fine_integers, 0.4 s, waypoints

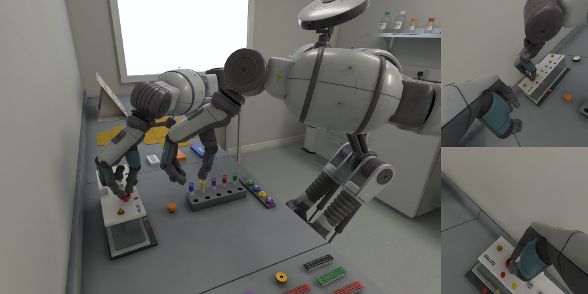R 864 382 154, 0 0 -100, 86 50 0, 0, tips 21 44 153, 25 69 155, 9 54 90. L 683 489 247, 0 0 -100, -100 0 0, 26, tips 22 -35 153, 34 -81 155, 9 -81 155. Base. Camera 704 1020 544, -15 -90 -40, -99 16 1
86422,38167,15372,-15632,-27250,-61,0,2125,4391,15268,2485,6856,15472,858,5387,8982,68299,48885,24726,-22163,22232,45,2605,2169,-3467,15287,3357,-8120,15471,911,-8103,15477,0,0,0

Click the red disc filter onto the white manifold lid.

86363,38085,12546,-15629,-27229,0,0,2180,4911,15121,2545,6114,15270,858,5484,8477,68379,48914,24645,-22169,22237,51,2630,2177,-3465,15289,3360,-8116,15473,913,-8098,15480,-10,-1,-2
